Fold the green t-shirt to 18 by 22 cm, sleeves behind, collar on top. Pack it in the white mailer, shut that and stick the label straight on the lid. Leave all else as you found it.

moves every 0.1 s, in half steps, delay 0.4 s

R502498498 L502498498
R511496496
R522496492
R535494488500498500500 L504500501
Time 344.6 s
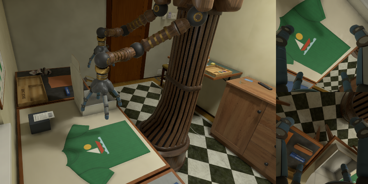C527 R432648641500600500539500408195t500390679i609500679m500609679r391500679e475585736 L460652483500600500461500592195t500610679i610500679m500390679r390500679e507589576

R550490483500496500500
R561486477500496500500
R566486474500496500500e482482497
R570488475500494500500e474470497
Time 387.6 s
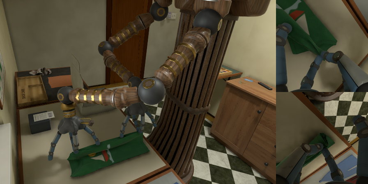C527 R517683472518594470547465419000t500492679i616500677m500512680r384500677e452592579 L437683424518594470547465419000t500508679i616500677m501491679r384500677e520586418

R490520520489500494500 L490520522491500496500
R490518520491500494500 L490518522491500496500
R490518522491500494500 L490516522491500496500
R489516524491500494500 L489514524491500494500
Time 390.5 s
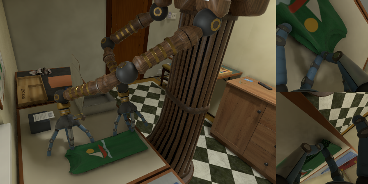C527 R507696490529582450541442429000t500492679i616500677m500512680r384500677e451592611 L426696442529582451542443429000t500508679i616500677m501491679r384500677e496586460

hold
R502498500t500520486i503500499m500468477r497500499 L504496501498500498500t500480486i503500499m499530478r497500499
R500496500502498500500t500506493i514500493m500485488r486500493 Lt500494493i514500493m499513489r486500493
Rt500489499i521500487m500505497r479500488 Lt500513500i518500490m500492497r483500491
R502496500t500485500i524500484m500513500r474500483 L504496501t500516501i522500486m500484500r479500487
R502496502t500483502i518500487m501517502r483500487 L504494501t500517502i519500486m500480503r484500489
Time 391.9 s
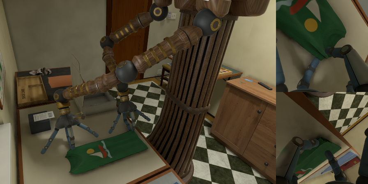C527 R506694491529582451542443429031t500475679i646500657m500526679r358500661e449590611 L426695443530582450542442430031t500525679i645500658m500475679r356500660e495586461

R497472507507500505500 L499470506507500503500e502486466
R497466507511500508500 L497464507511500506500e509488455
R499460508515500509500 L498460510515500509500e517490444
R499454506519500510500 L499454508519500510500
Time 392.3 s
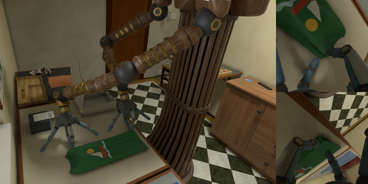C527 R505692492528583453543445428030t500475679i646500657m500525679r354500657e448588611 L425692444529583452542444429031t500525679i645500657m500475679r356500659e496585456

R499450506520500512500 L501450506520498510500
R502446502520500512500 L502444502520498512500
R502444500520500512500 L502442500520500512500
R504442499520500512500e476458434 L502442498520500510500
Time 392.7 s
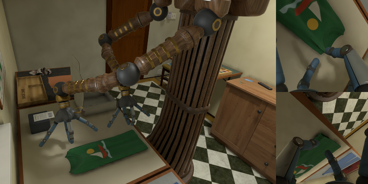C527 R504684494523589460545454424030t500475679i646500657m500525679r354500657e444583608 L423684447523588459545453424031t500525679i645500657m500475679r356500659e500582442

R504444499520500512500e479458431 L502444498520500510500
R505448497519500510500e484462432 L503446496519500510500
R505454495517500509500 L505452495517500509500e523492464
R505462495515500509500 L505462495515498507500e520492471
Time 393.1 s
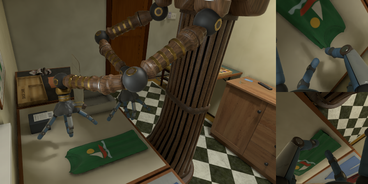C527 R503673495515595474549470418030t500475679i646500657m500525679r354500658e439575597 L423672448515595473548469418031t500525679i645500657m500475679r356500659e508581428

R505470495513500507500 L505470495511498506500
R505478497509500506500 L504478499507500503500
R502484498506500503500 L504484501506500503500
R502492500
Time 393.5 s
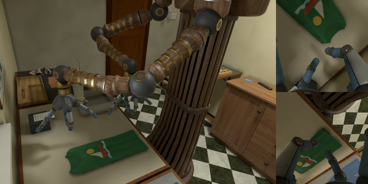C527 R503662495507599487550485415030t500475679i646500657m500525679r354500658e437568583 L423661447508599486550484415030t500525679i646500657m500475679r356500659e515580419

L502496502
hold
hold
hold
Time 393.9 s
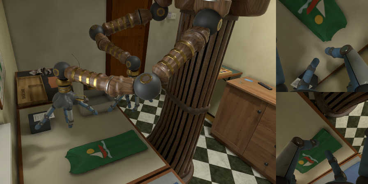C527 R504657494504600493550491414030t500475679i646500657m500525679r354500658e437566578 L424658446505600492551491415030t500525679i646500657m500475679r356500659e518581416

hold
R501498504 L502498502
L499498504
hold
R502500502
hold
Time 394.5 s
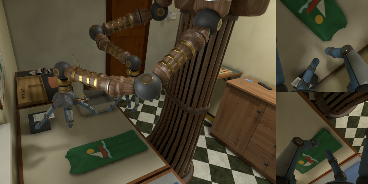C527 R504657494504600493550491414030t500475679i646500657m500525679r354500658e437566578 L423657447505600492551491415030t500525679i646500657m500475679r356500659e518581416

hold
Rr497500497
Rr512500510
Rr512500510
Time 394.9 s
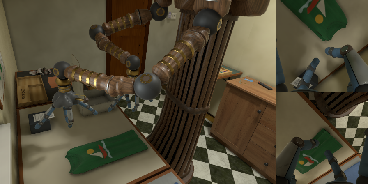C527 R504657494504600493550491414030t500475679i646500657m500525679r354500657e437566578 L423657447505600492551491415030t500525679i646500657m500475679r356500659e518580416

hold
Rr512500509
Rr513500508
Rr513500508
Rr513500508
Rr514500507
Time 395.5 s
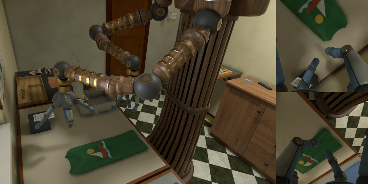C527 R504657494504600493550491414030t500475679i646500657m500525679r365500666e437566578 L423657447505600492551491415030t500525679i646500657m500475679r356500659e518580416

Rr514500506
Rr514500506
Rr514500505
Rr514500505 Lr496500496
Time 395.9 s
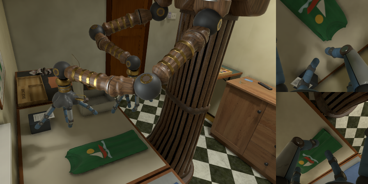C527 R504657494504600493550491414030t500475679i646500657m500525679r379500676e437566578 L423657447505600492551491415030t500525679i646500657m500475679r356500659e518580416

Rr514500504 Lr499500499
Rr515500504 Lr512500509
Rr515500503
Rr515500503 Lr512500509
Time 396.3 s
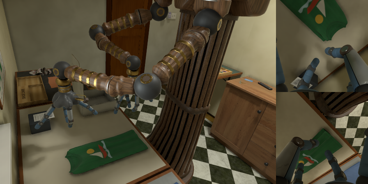C527 R504657494504600493550491414030t500475679i646500657m500525679r397500684e437566578 L423657447505600492551491415030t500525679i646500657m500475679r356500659e518580416

Rr515500502 Lr512500508
Rr515500501 Lr513500508
Rr515500501 Lr513500507
Rr515500500 Lr514500507
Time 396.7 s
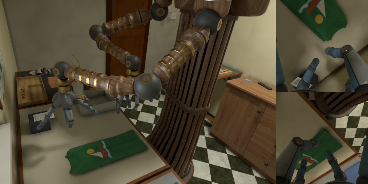C527 R504657494504600493550491414030t500475679i646500657m500525679r415500688e437566578 L423657447505600492551491415030t500525679i646500657m500475679r369500670e518580416

Rr515500500 Lr514500506
Rr515500499 Lr514500506
Rr515500498 Lr514500505
Rr515500498 Lr514500505
